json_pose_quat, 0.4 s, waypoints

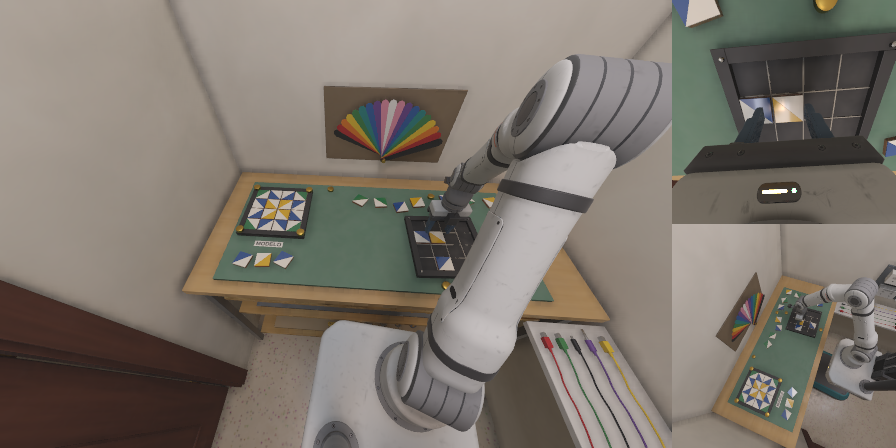R 509 -106 62, 0 0 -100, 15 -99 0, 58. Base. Camera -3 162 672, 61 10 -78, 16 -99 0
{"arm": {"position": [0.509, -0.106, 0.062], "rotation": [0.000, -0.997, -0.073, -0.001], "gripper": 0.058}, "base": [0.000, 0.000, 0.000]}

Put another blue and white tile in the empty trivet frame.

{"arm": {"position": [0.630, 0.003, 0.064], "rotation": [-0.003, -0.987, -0.159, -0.001]}}
